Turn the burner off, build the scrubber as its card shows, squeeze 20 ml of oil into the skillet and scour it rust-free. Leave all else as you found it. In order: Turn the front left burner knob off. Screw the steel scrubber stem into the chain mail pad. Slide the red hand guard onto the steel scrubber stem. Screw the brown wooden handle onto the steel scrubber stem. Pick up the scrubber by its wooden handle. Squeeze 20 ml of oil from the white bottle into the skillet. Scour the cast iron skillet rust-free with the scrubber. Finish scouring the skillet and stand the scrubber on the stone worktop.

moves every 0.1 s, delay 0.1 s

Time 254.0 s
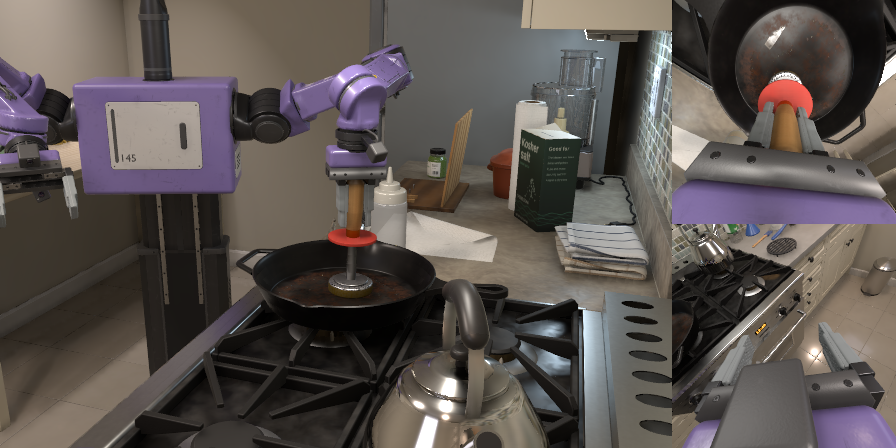C518 R385579504538548421410500456094e307507588 L511589523499600500401499484030e528531605

L456505463
L446505496
L452505530
L481504551
L514503556
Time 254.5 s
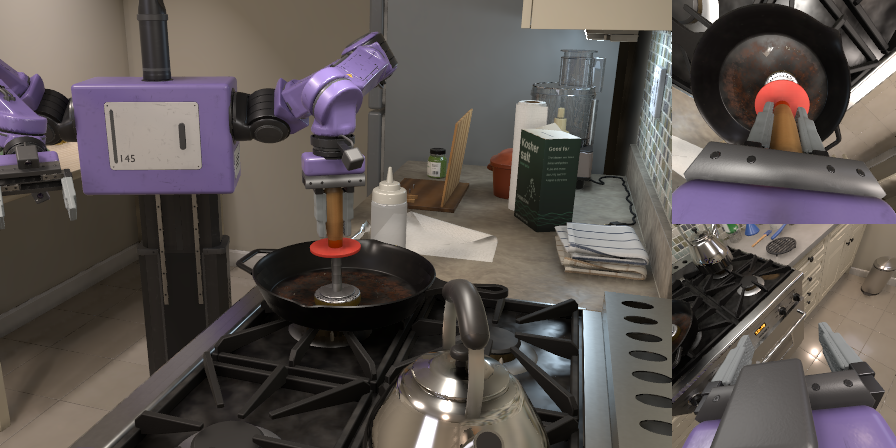C518 R385579503538549421410500456094e307507588 L499589513501600499401501484031e520525594

L541504535
L555504505
L545504472
L522504448
L487504447
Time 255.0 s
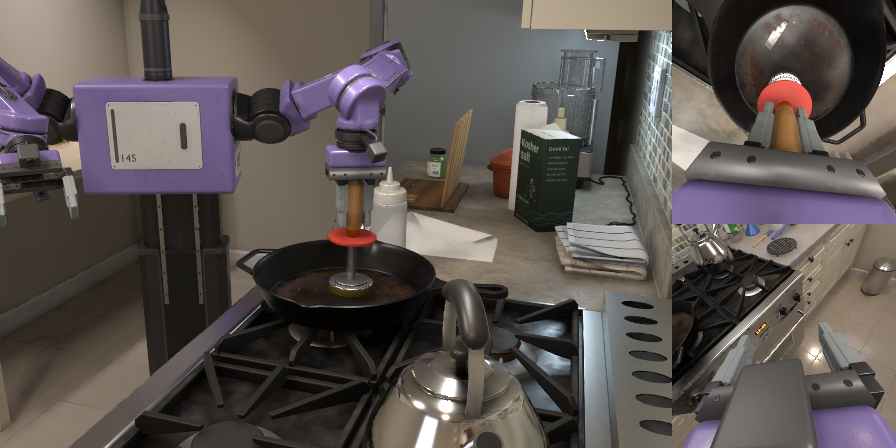C518 R386579504538548421410500456094e307507588 L511589524499600500401499484030e528529605

L456505461
L445505494
L450505528
L479504550
L512503557
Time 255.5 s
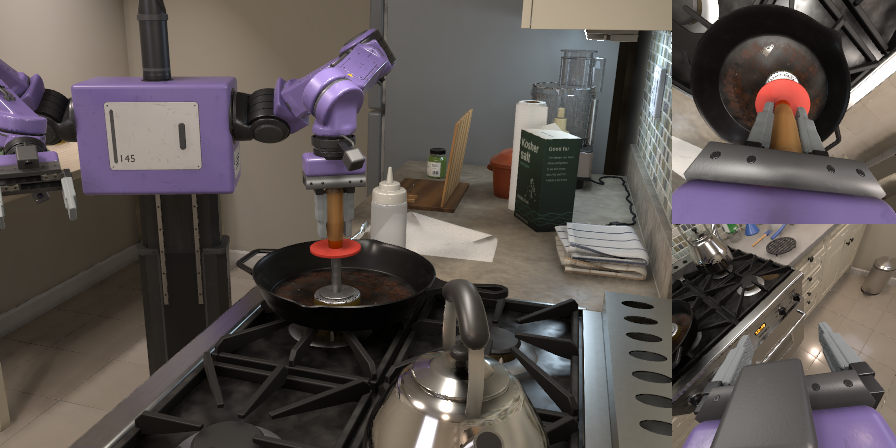C518 R385579503538549421410500456094e307507588 L499589513501600499401501484030e519524594

L540504538
L556505508
L547505474
L525504449
L489505447
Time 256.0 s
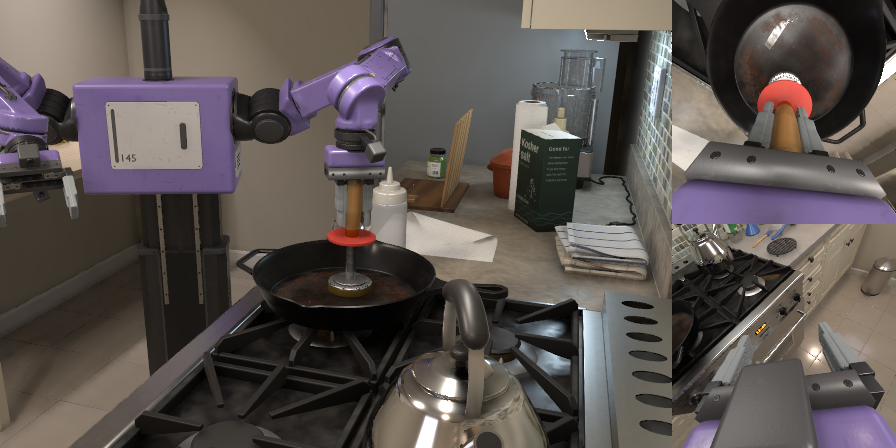C518 R385579504538548421410500456094e307507588 L511589524499600500401499485030e527528605

L458505459
L445505492
L449505526
L477504549
L509503557
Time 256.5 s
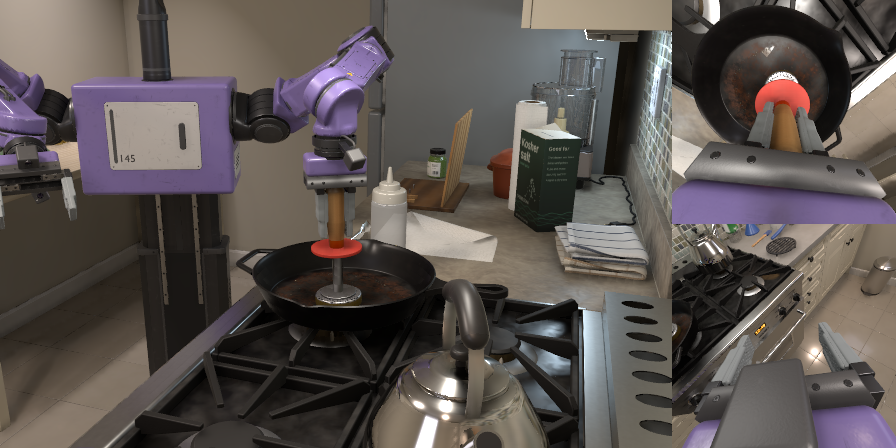C518 R385579503538549421410500456094e307507588 L499589513501600499401501484031e518522594

L523504546
L519505528
hold
hold
hold
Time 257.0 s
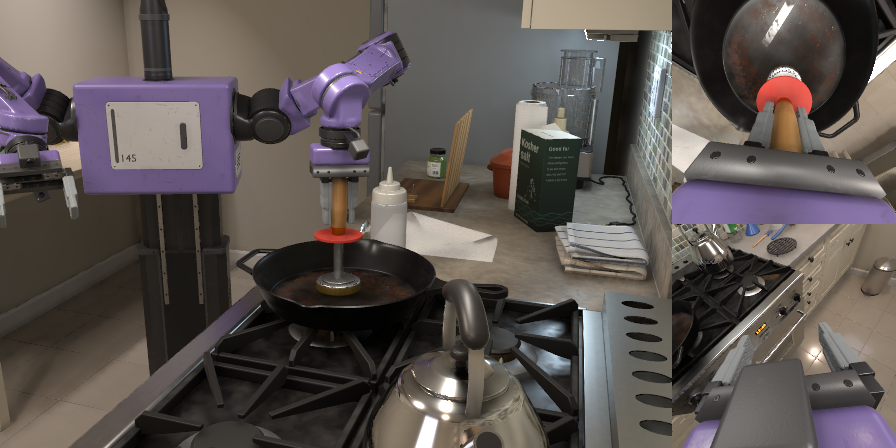C518 R385579503538548421410500456094e307507588 L503588528499600499401499484030e527525609

hold
L502504502
hold
hold
hold
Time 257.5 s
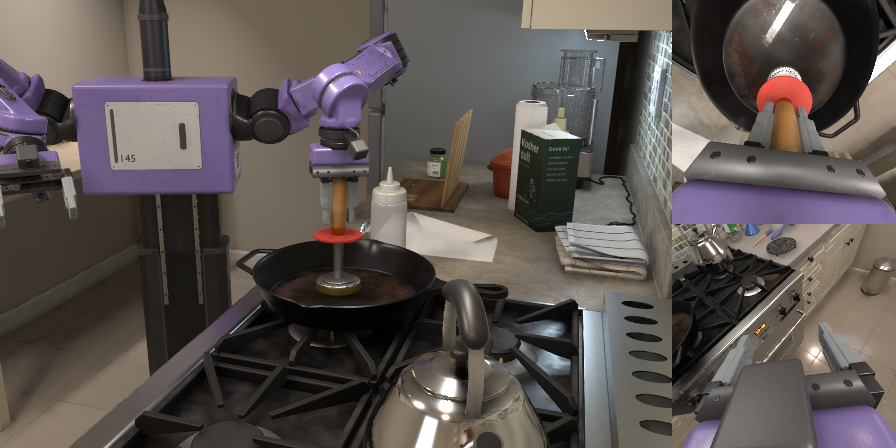C518 R385579503538549421410500456094e307507588 L503588528499600499401499484030e527525609

L502504501
L517504494
L537505485
L541504466
L528504448
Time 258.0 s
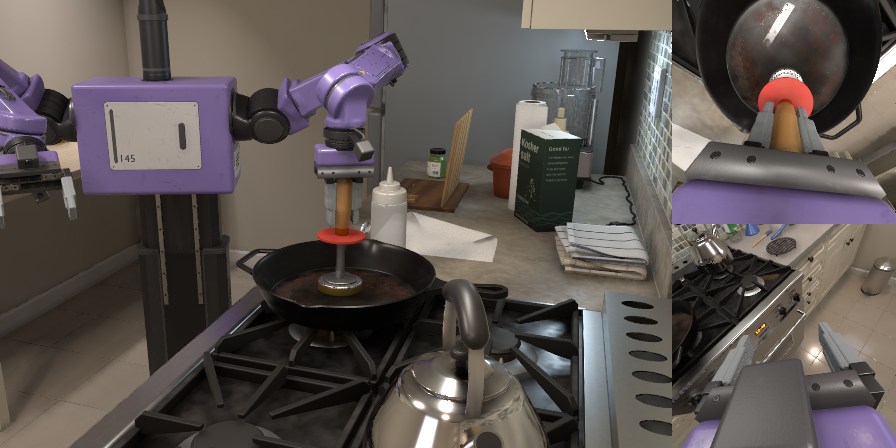C518 R385579503538548421410500456094e307507588 L506589527499600500401499485031e527526608

L495504445
L463505454
L444505484
L443505517
L466504545
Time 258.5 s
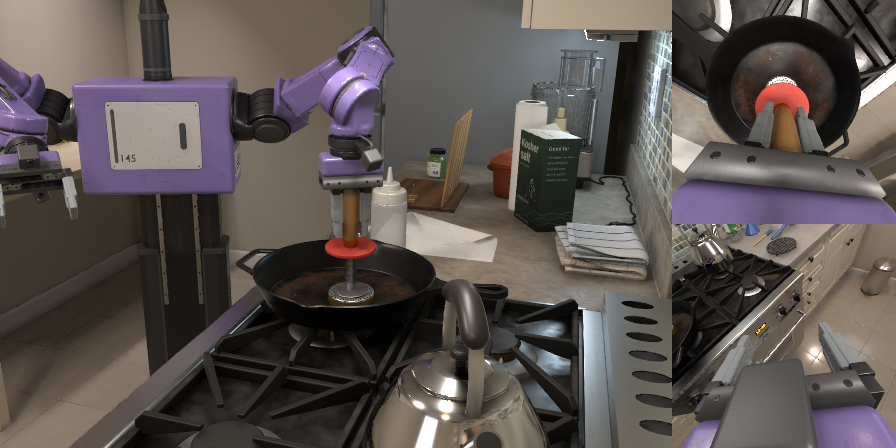C518 R385579503538549421410500456094e307507588 L505588510501600500401501484031e516522592

L496503559
L528504550
L551504529
L556504495
L547504464
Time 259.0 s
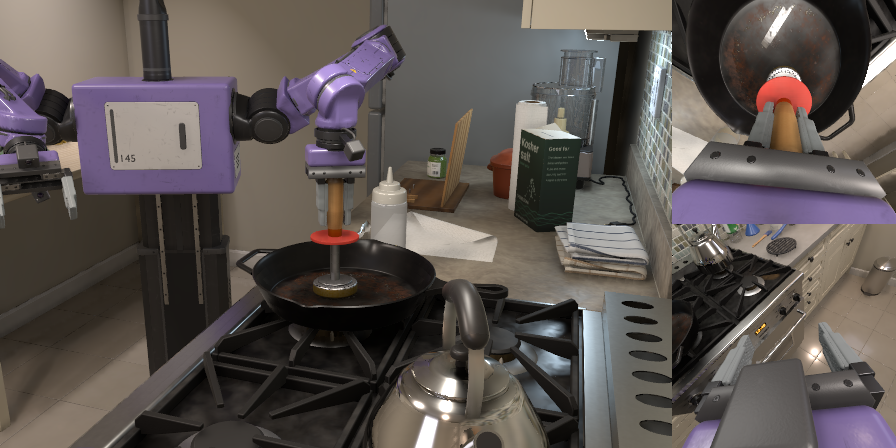C518 R385579503538548421410500456094e307507588 L503589527499600499401499484030e525523607

L518504446
L486505441
L457505459
L440505486
L445505519
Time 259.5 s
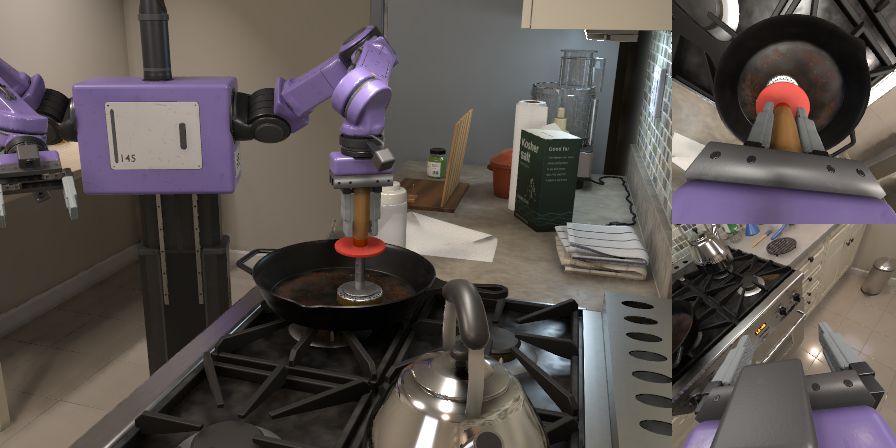C518 R385579503538548421410500456094e307507588 L510588510501600501401501484030e516522592

L462504547
L495503558
L525504557
L548504533
L559505504
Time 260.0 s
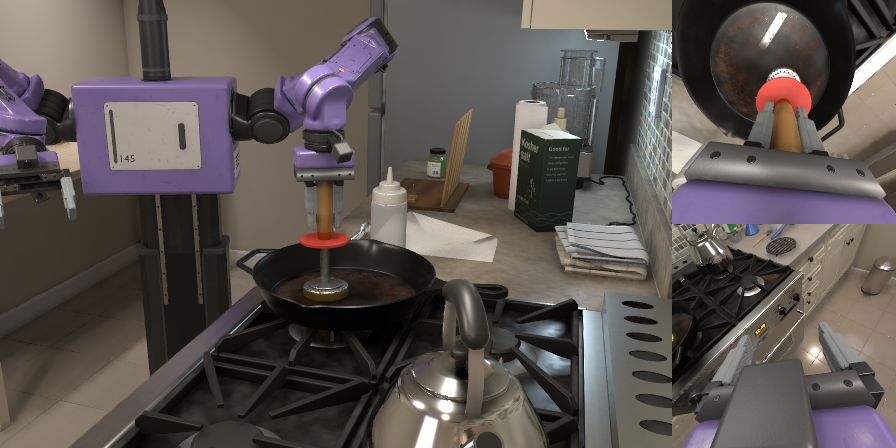C518 R385579503538548421410500456094e307507588 L498589524500600499401499484030e522519604

L551504472
L531504448
L499505441
L468505446
L447505471
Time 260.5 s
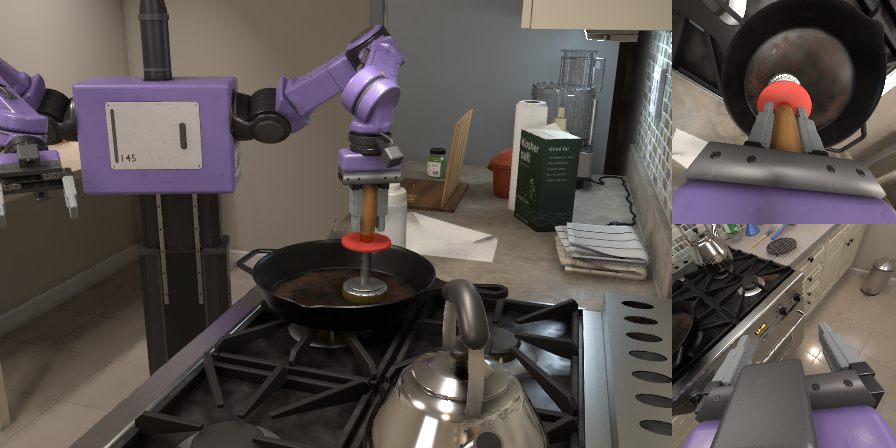C518 R385579503538548421410500456094e307507588 L515589516500600501401500484030e520522598

L437505500
L449504532
L470504555
L502504561
L531504555
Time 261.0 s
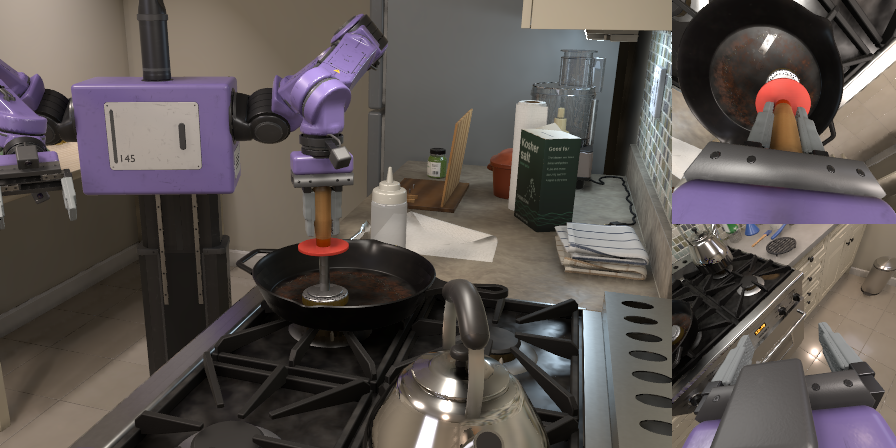C518 R385579503538549421410500456094e307507588 L495589516501600499401500484030e515517596

L552505531
L562505502
L553505472
L535504448
L504505439
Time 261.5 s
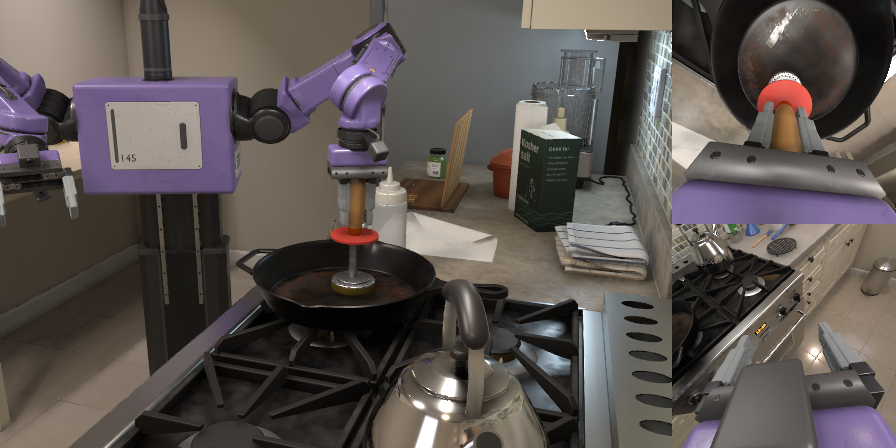C518 R385579503538548421410500456094e307507588 L512589526499600500401499485030e524521607

L475505441
L450505461
L436505486
L440505518
L453504544
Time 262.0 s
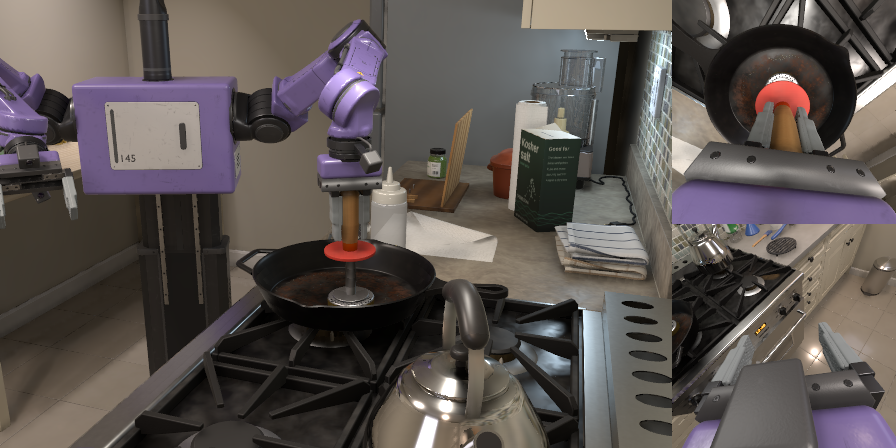C518 R385579503538549421410500456094e307507588 L504589507501600500401501484030e512519589

L481504560
L509504566
L537505554
L556505536
L564505507
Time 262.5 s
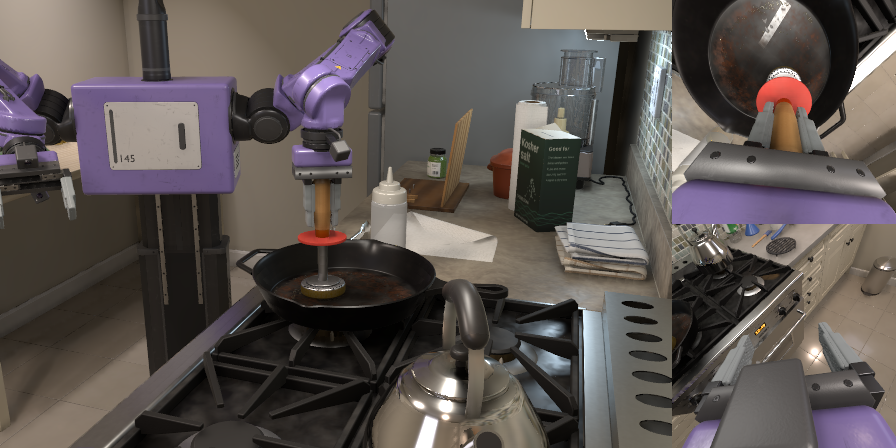C518 R385579503538548421410500456094e307507588 L498588527499600498401499484030e520516607

L563505481
L550504457
L532504441
L506504433
L481505433
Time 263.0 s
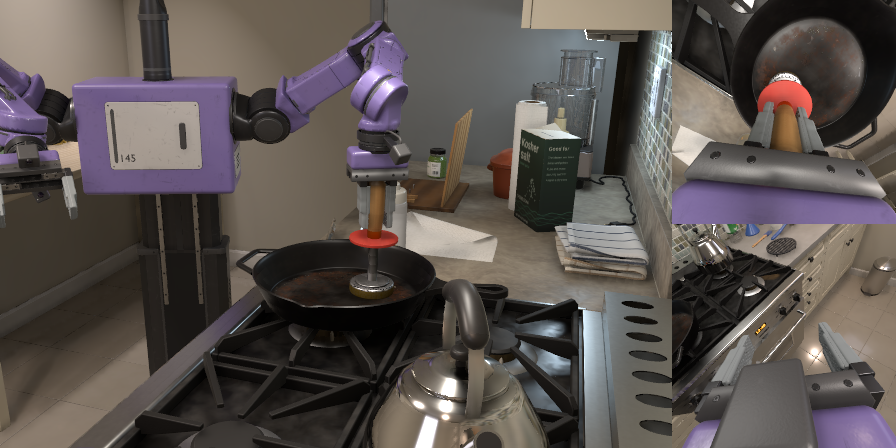C518 R385579503538548421410500456094e307507588 L520589521499600501401499484030e521521602

L457505445
L439505461
L430505483
L429504505
L435504528
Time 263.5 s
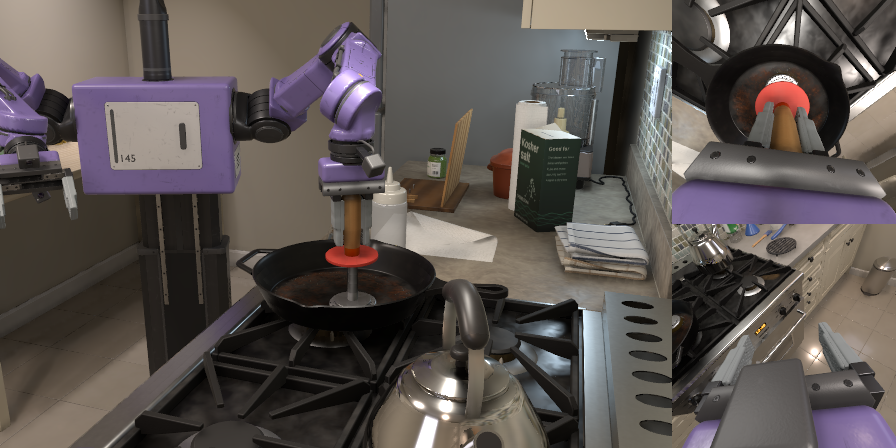C518 R385579503538549421410500456094e307507588 L505589501501600500401501484030e507520583

L446503546
L463504561
L481504570
L503504573
L521505570
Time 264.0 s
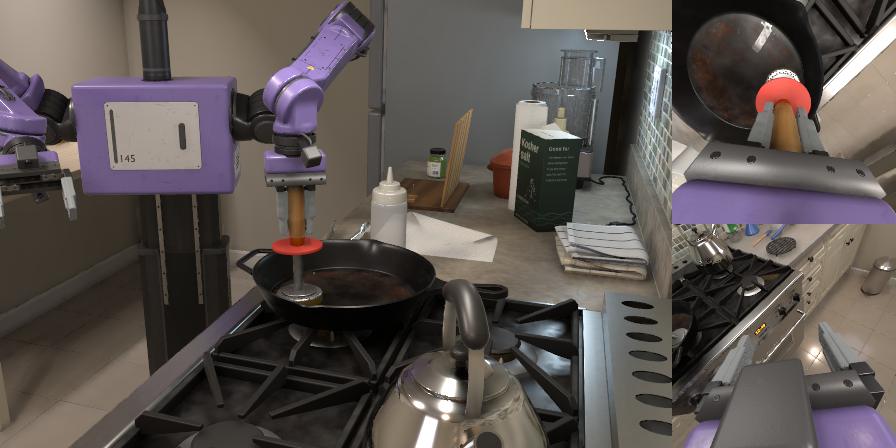C518 R385579503538549421410500456094e307507588 L485589517500600498401500485030e509511595

L539505561
L552504549
L563505530
L571505511501500499500
L574505490
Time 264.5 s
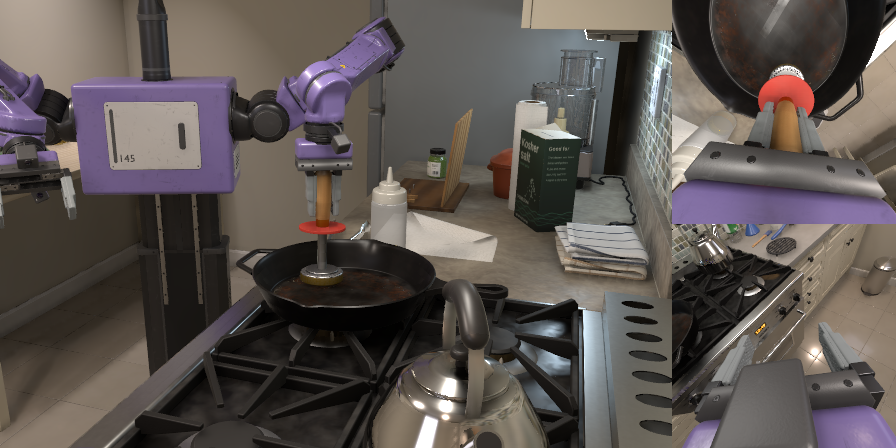C518 R385579503539548421410500456094e307507588 L499588540499600500401499485030e528524618

L569504474
L557503459
L545503445
L529503434
L513504427
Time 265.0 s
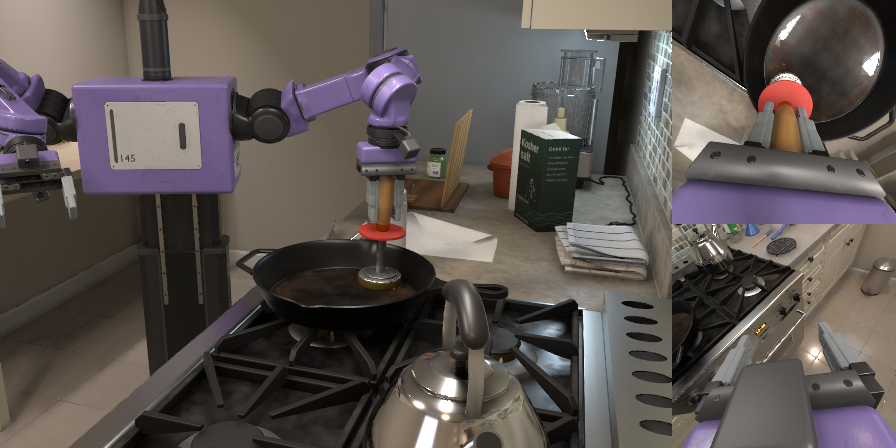C518 R385579503538548421410500456094e307507588 L525589530499600501401499484030e531532613

L492504427
L473505430
L455505439
L442505451
L433505468
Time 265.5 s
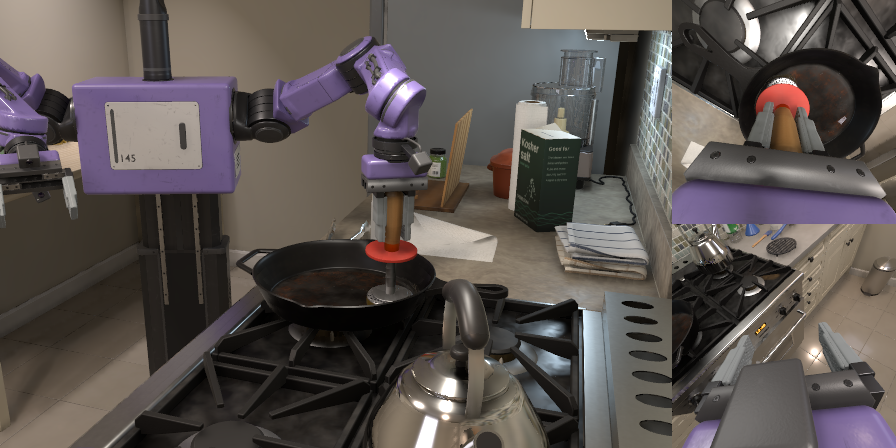C518 R385579503538548421410500456094e307507588 L522588503501600501401501484030e515528586

L428504485
L442504496
L463504500
hold
hold
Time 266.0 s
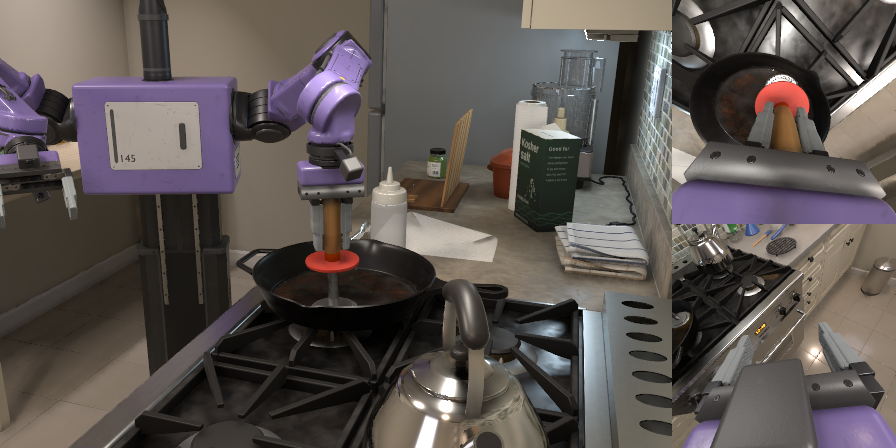C518 R385579503538548421410500456094e307507588 L499588496501600500401501484030e505524579

hold
L497504499
hold
L491504503
L474504514
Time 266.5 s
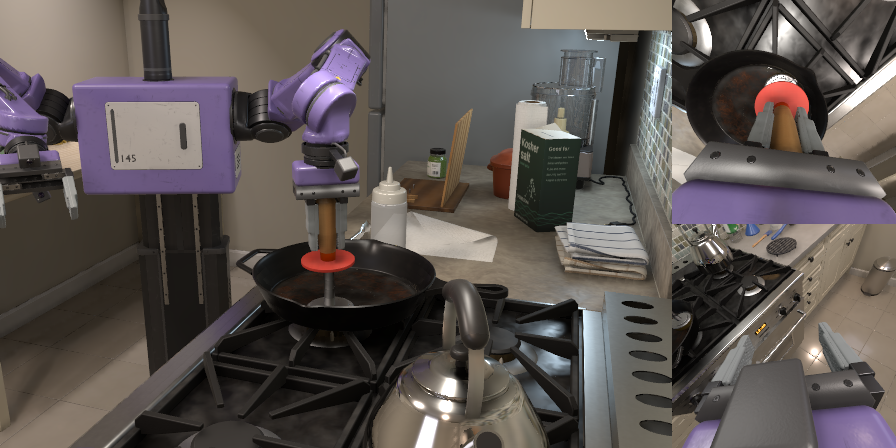C518 R385579503538548421410500456094e307507588 L498588496502600500401501484030e504524579

L458504528
L452504546
L458504559
L473504568
L491504573
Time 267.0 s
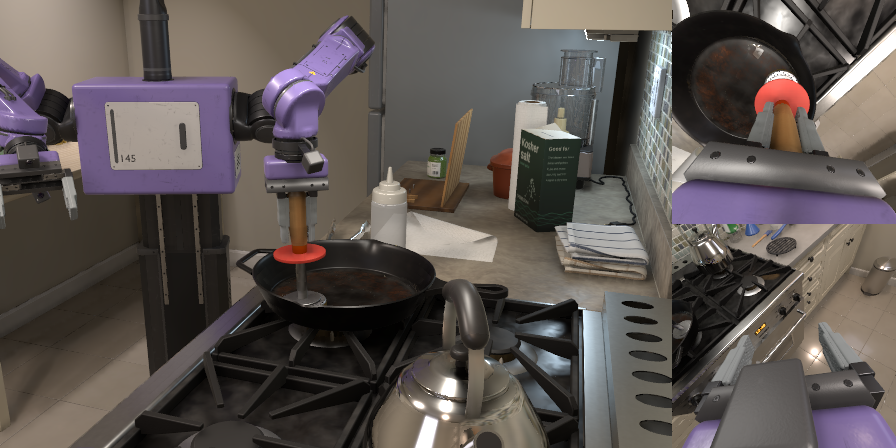C518 R385579503538549421410500456094e307507588 L485589507501600498401501484030e508517587

L510504573
L528505568
L544505559
L555505546
L564505530
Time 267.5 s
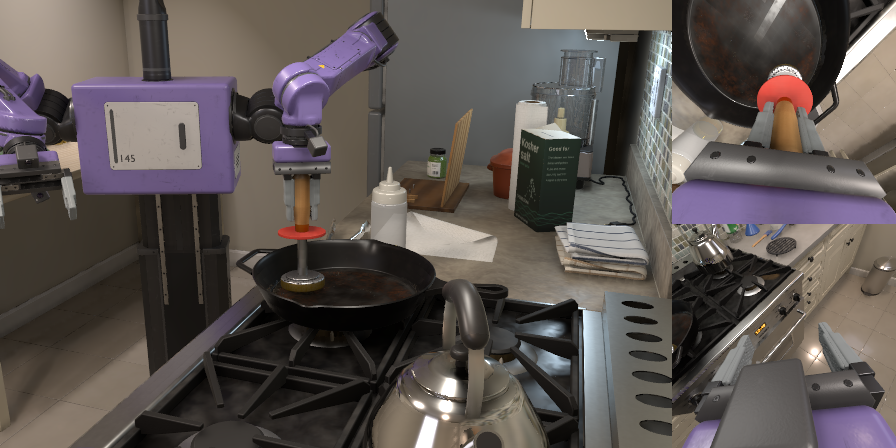C518 R385579503538548421410500456094e307507588 L489588535499600498401499484030e523517611

L569505512
L571505493
L569504477
L560504462
L549503449
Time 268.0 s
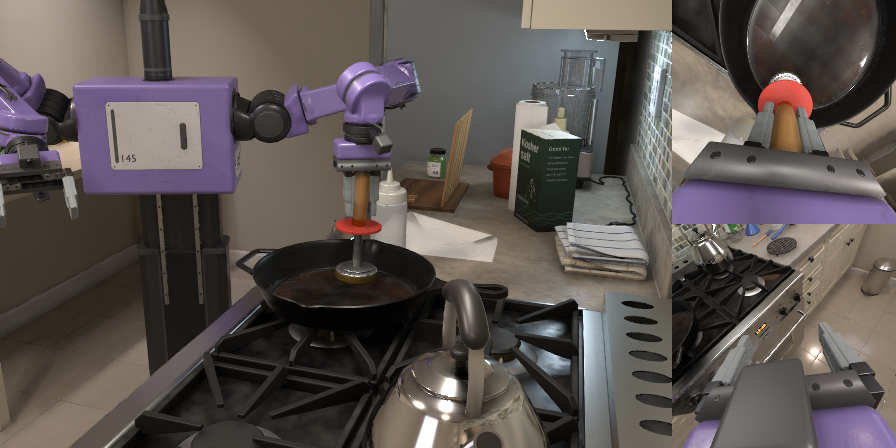C518 R385579503538548421410500456094e307507588 L515589539499600500401499485030e535538620

L535503437
L518504430
L499504427
L481505429
L464505436
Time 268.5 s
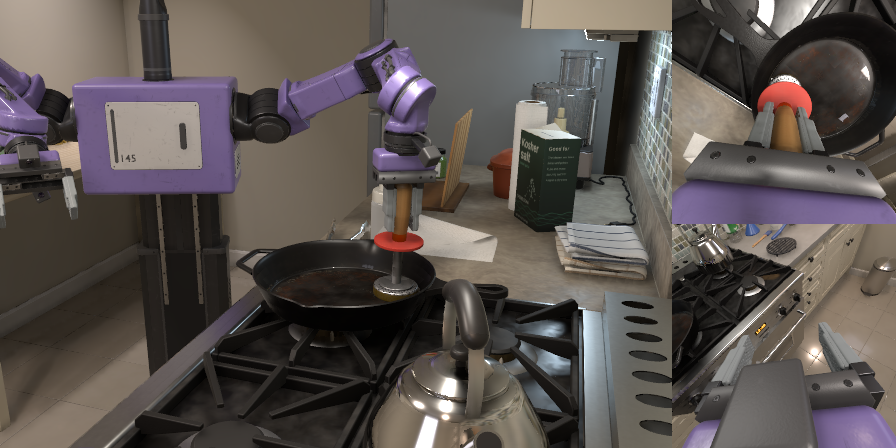C518 R385579503538548421410500456094e307507588 L529588516499600501401499484030e524528598

L449505446
L438505460
L430505476
L427504494
L428504512
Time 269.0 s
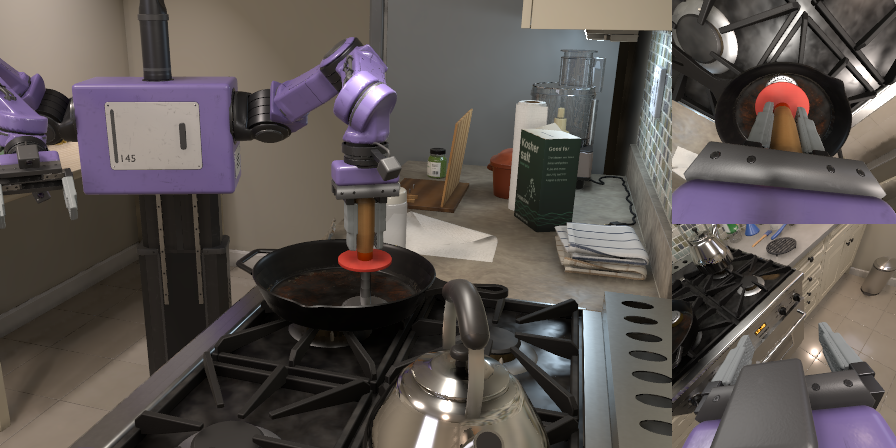C518 R385579503538549421410500456094e307507588 L510588495501600499401501484030e508527579

L434504529
L443504544
L456504558
L470504567
L488504572
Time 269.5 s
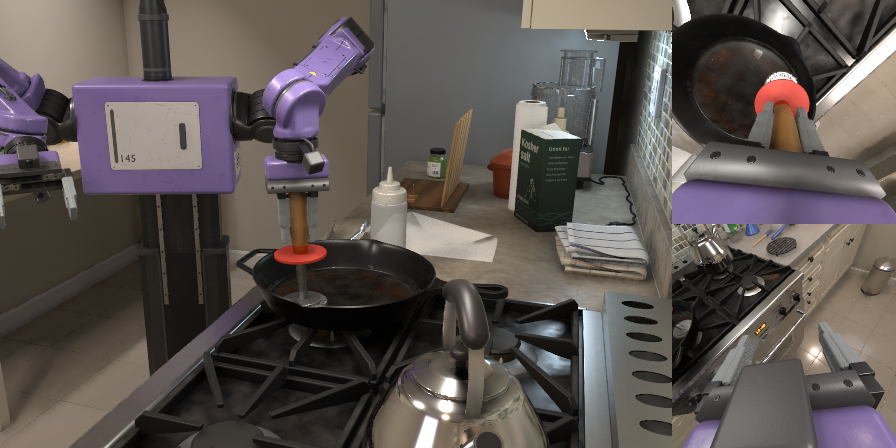C518 R385579503538549421410500456094e307507588 L485589506501600498401501484031e507518586

L505505573
L525505569
L540505561
L553505548
L562505534
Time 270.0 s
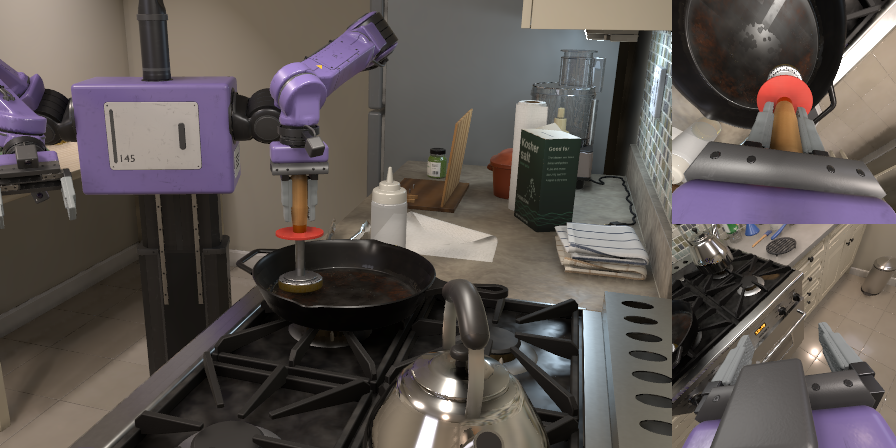C518 R385579503538548421410500456094e307507588 L488588534499600498401499484030e522517610

L568505516
L571505498
L570504480
L563504466
L552503452
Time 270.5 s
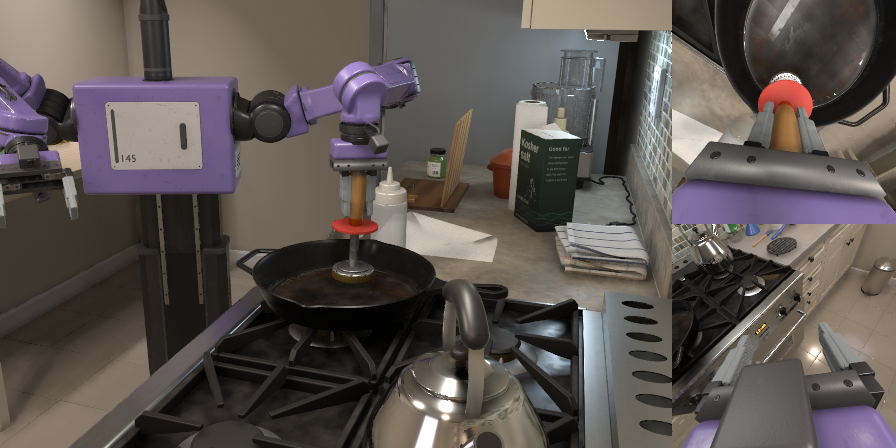C518 R386579503538549421410500456094e307507588 L514589540499600500401499485030e535539621

L539503440
L523504431
L505504427
L485505428
L468505433
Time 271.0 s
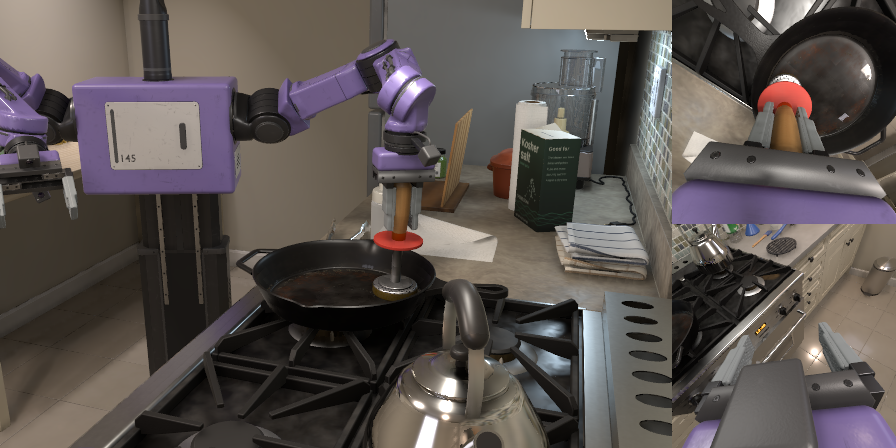C518 R385579503538548421410500456094e307507588 L529588517499600501401499484030e525528600

L452505443
L441505456
L432505472
L427504489
L427504508
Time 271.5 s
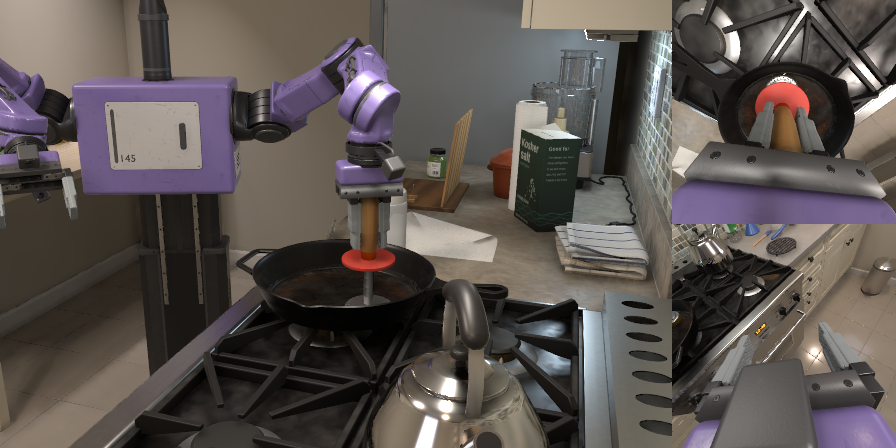C518 R385579503538549421410500456094e307507588 L511588496501600500401501484030e508527579

L431504525
L441504541
L452504554
L467504565
L483504571
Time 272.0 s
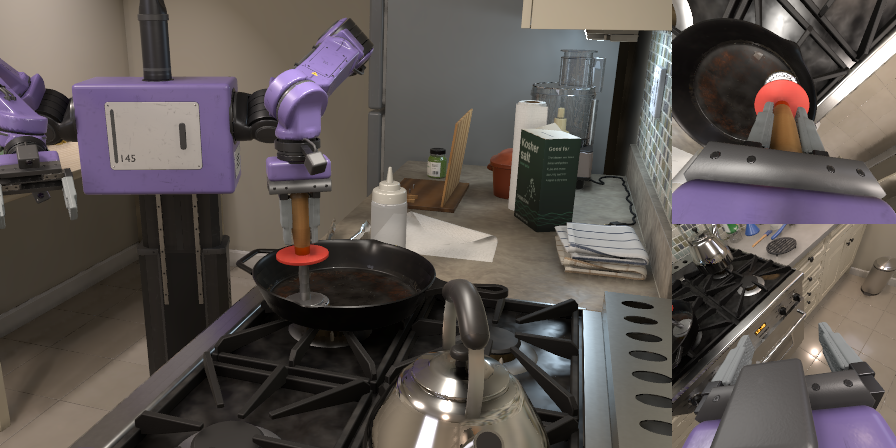C518 R385579503538549421410500456094e307507588 L486589505501600498401501484031e507518585

L501504573
L519505571
L537505563
L550505552
L560505537
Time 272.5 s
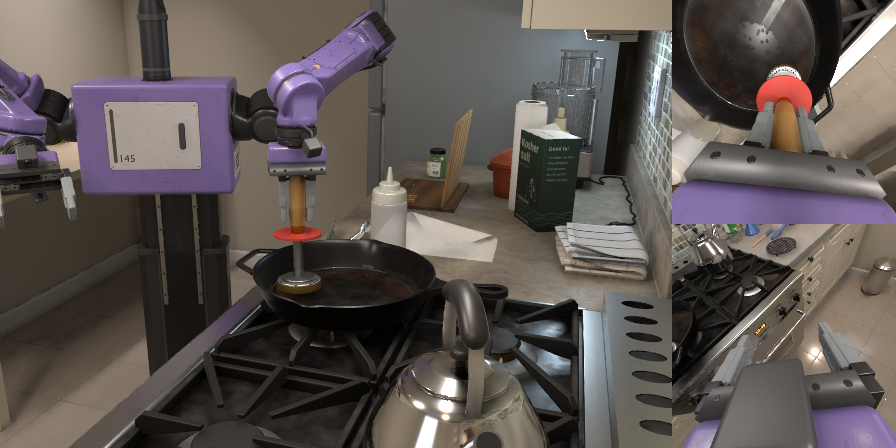C518 R385579503538548421410500456094e307507588 L487588532499600498401499484030e521516608

L567505521
L571505502
L571505486
L564504470
L555503456
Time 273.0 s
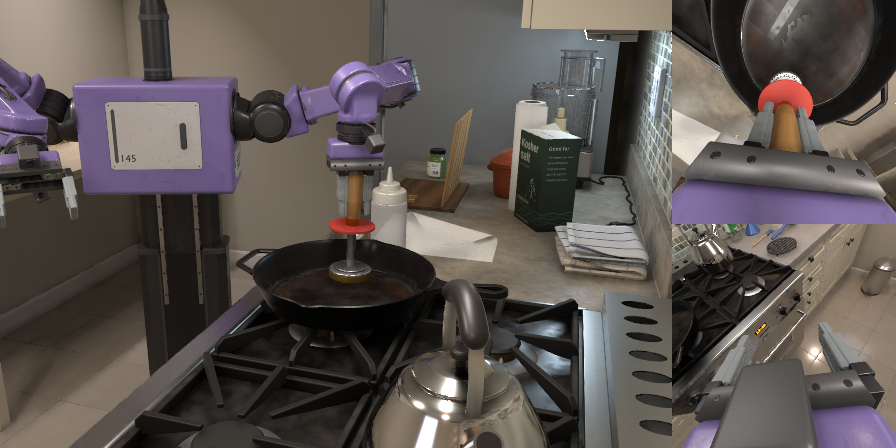C518 R386579503538549421410500456094e307507588 L513589540499600499401499485030e535539621

L543503442
L528504433
L509504428
L491505428
L472505432
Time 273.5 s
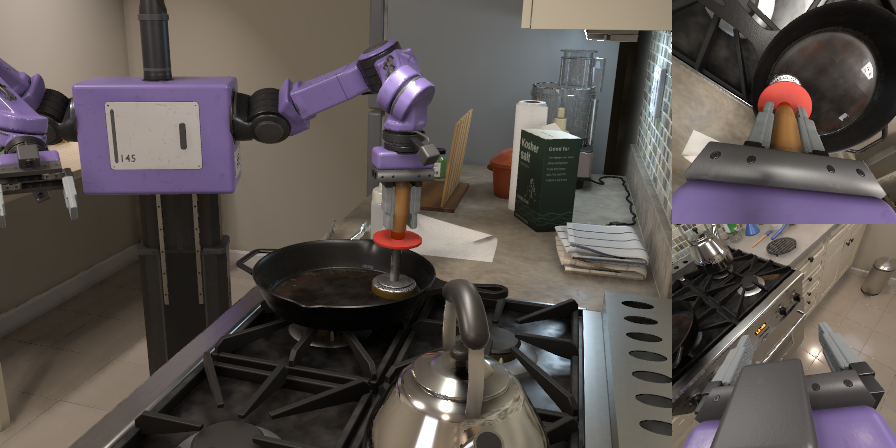C518 R385579503538548421410500456094e307507588 L529588519499600501401499484030e526529602

L456505439
L442505452
L434505467
L428504485
L427504503
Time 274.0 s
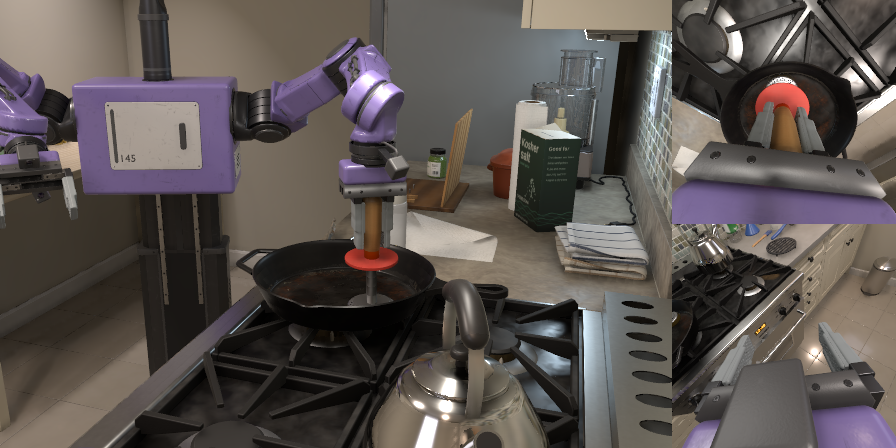C518 R385579503538549421410500456094e307507588 L513588496501600500401501484030e509528580

L430504521
L438504537
L449504551
L462504555
L476504542
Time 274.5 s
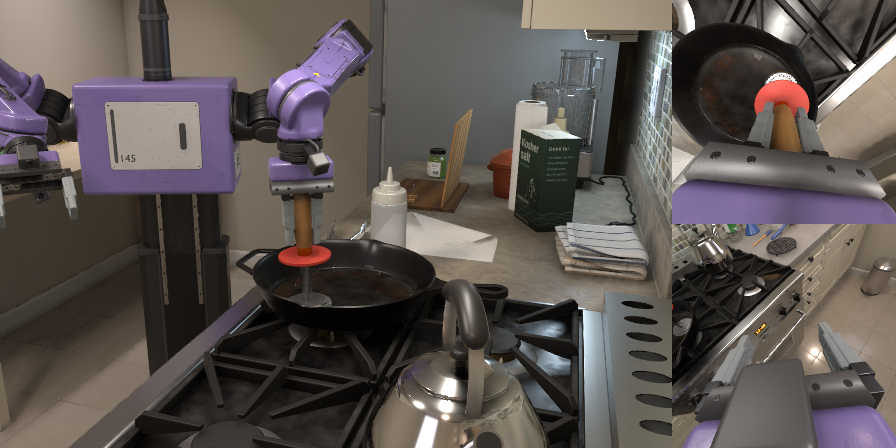C518 R385579503538549421410500456094e307507588 L487589504502600498401501484031e506518585

hold
hold
hold
hold
hold
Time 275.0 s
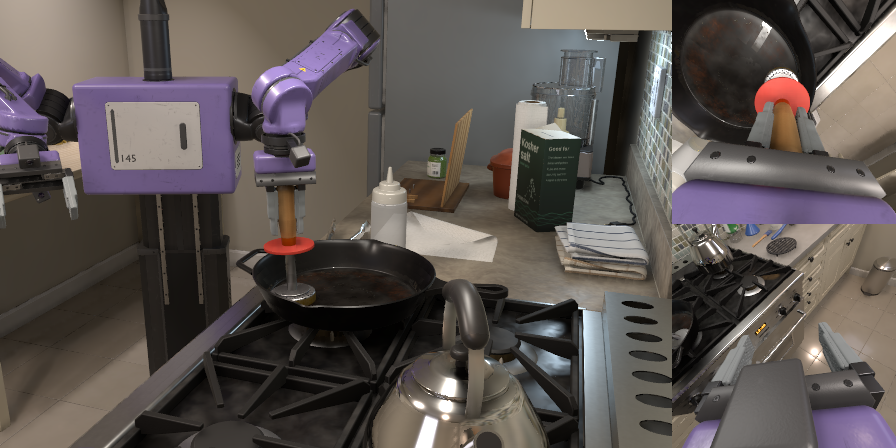C518 R385579503538549421410500456094e307507588 L481588514501600499401501484030e509515591

hold
hold
hold
hold
L498504510
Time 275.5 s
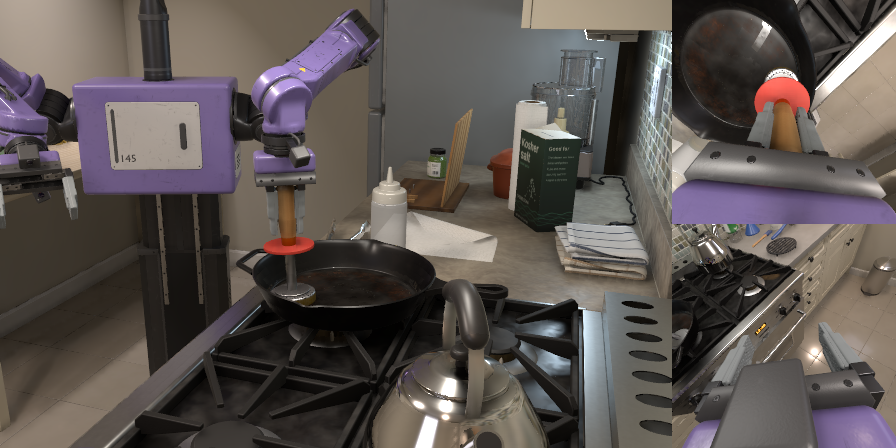C518 R385579503538549421410500456094e307507588 L481588514501600499401501484030e509515591

L501504531
L507504553
L520504565
L536504564
L550505555
